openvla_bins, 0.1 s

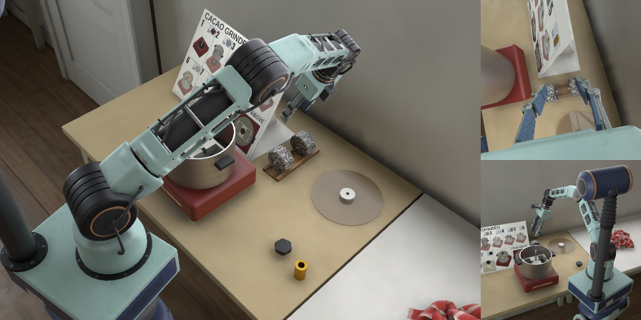R 155 -139 1464, -28 42 86, 74 -47 47, 67. Base. Camera 1160, 0 -69 -73

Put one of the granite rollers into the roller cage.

136 134 136 129 125 130 109 128 128 128
